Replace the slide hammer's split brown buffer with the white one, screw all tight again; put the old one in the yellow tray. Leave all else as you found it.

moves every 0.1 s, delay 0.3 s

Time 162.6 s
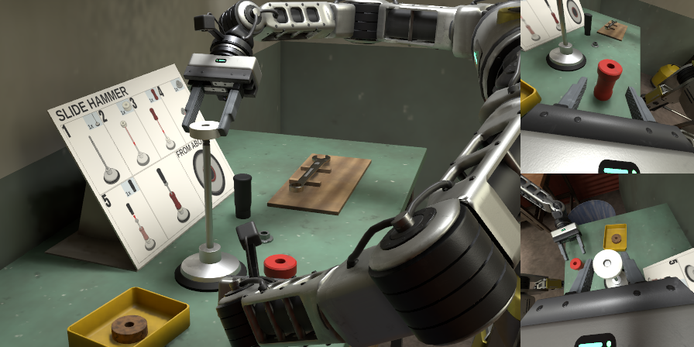C520 R477575502474564428406500533049e549544585 L504619465515534593599500484070e529562366

R500538500 L503508516
R500538500 L502503508e495500505
R500537500
R500538500
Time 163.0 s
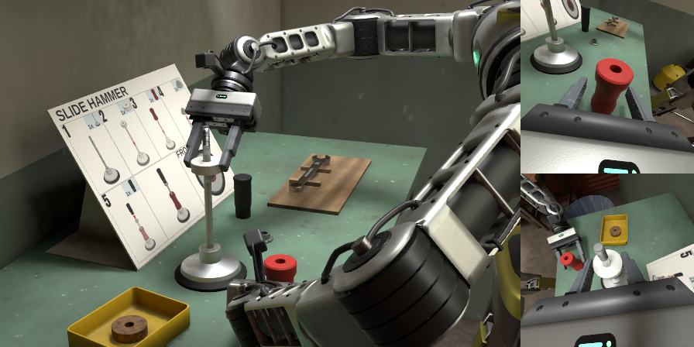C520 R477589502475564428406500533049e549550585 L506626477515534593599500484070e526568372

R500537500
R500535500 L500500500
R500528500
R500521500
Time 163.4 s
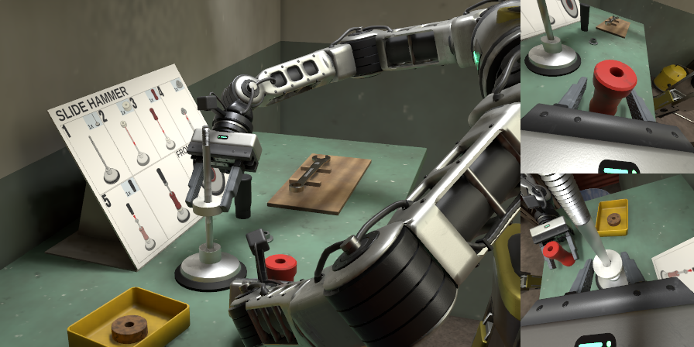C520 R477606502475564428406500533049e550559582 L506626479515534593599500484070e524568373

R500512500
R500505500
hold
hold
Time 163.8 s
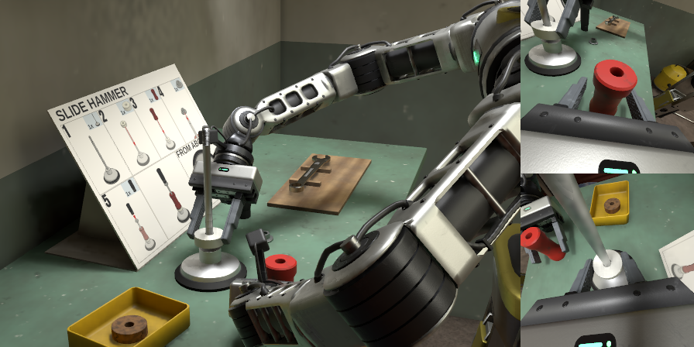C520 R477619502475564428406500533049e550566580 L506626479515534593599500484070e524568373

R500501500500500500521 L500500500500500500460
L500500500500500500460
L500500500500500500460
hold
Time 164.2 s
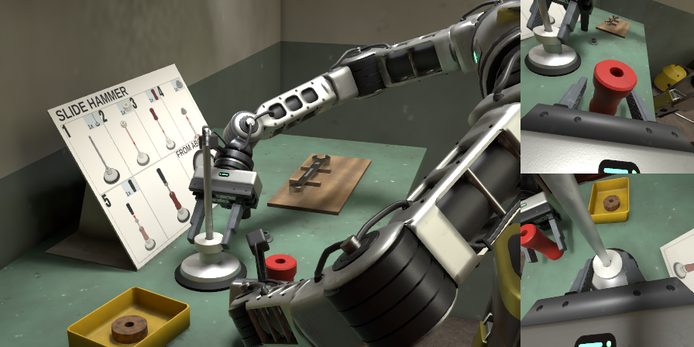C520 R477620502474564428406500533050e550567580 L506626479515534593599500484070e524568373

L500500500500500500468
hold
hold
hold
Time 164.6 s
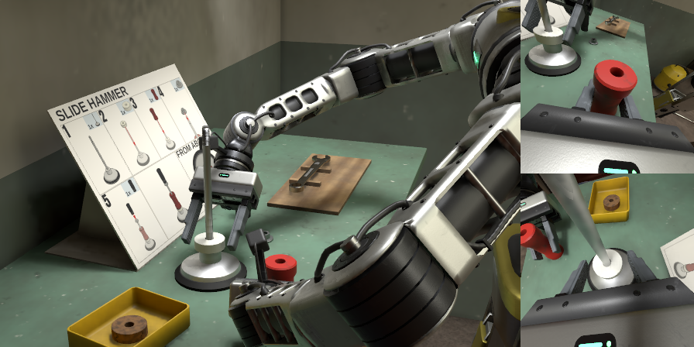C520 R477621502474564428406500533070e550567580 L506626479515534593599500484039e524568373

R500498501
R502495505
R504490510 L500498500
R507482520e510486516 L500490500
R510475527 L500478500499500500500
R510476526 L499460502498500501500
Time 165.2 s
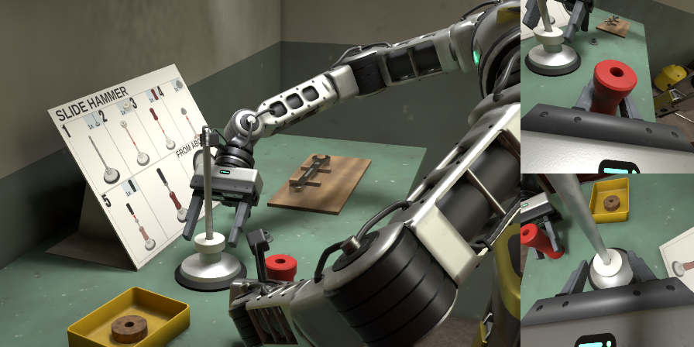C520 R478618505474564428406500533070e551565582 L506626479515534593599500484039e524568373

R508483519 L497449503496501501500
R504491510 L493452507490501502500
L490459510484500503500e481450509
L485458514483500503500e480454516
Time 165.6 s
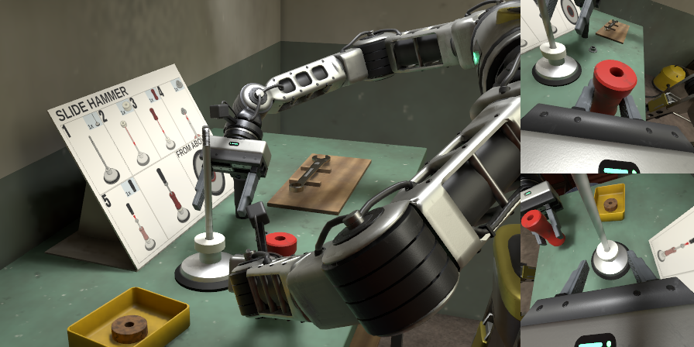C520 R482609515474564428406500534070e558559589 L506612479515538591599500484039e523558370

L481452518485499503500e481452523
L479447521490499502500
L479444523
L479442524505499499500
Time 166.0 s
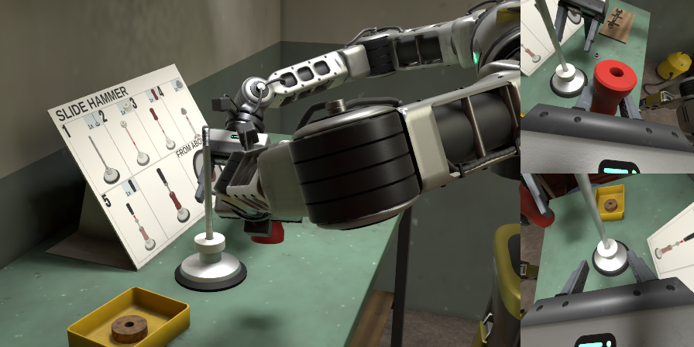C520 R482608516474564428406500533070e558559590 L500593485513559579599500483039e514536377

L480442525513500498500
L481449525518500497500
L480457526520499497500
L478473527516499498500
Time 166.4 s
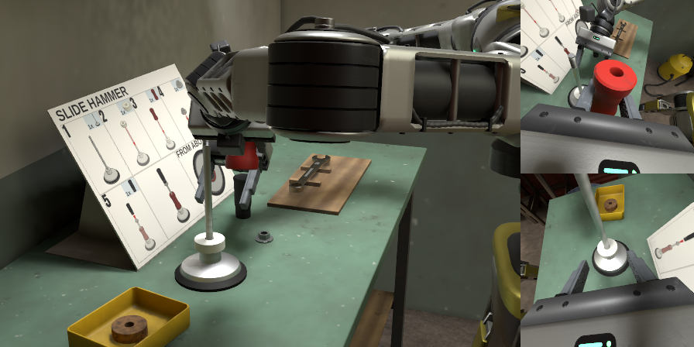C520 R482608516474564428406500533070e558559589 L491569496514555582599500483039e510529384

L477490528509500499500
L482500522
L490502512
L496501504
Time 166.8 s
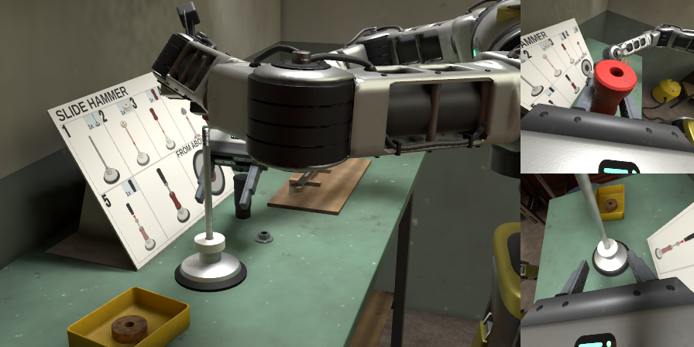C520 R482608516474564428406500533070e558559589 L481558508516535592599500484039e505537392

hold
hold
hold
hold
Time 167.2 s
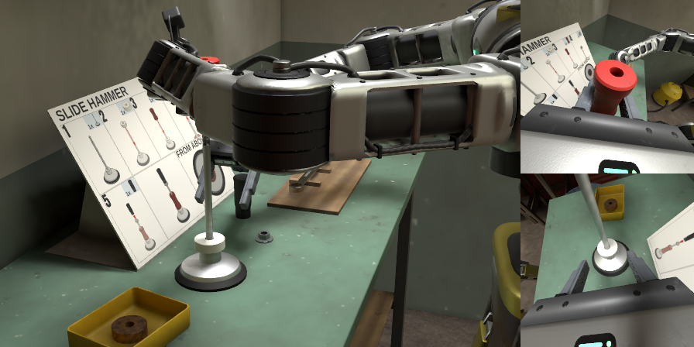C520 R482608516474564428406500533070e558559589 L478560512515535593599500484039e503539396

hold
L501497499
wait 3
R501500502502503499471 L501500499
R502501504504507498500 L501503499
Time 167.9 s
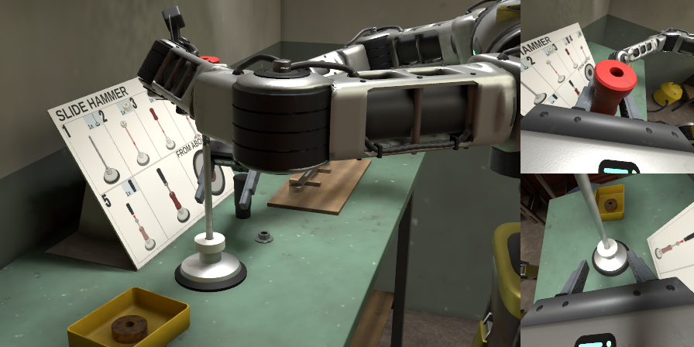C520 R482608516474564428406500533070e558559589 L479559511515535593599500484039e503539396

R504502507507513497500e502494504 L501507499e500502499
R506504510510519495500e503477508 L500508499e499503498
R508503512512523493500e499468506 L500506499e499502499
R509503514512524491500e498475502 L500503499
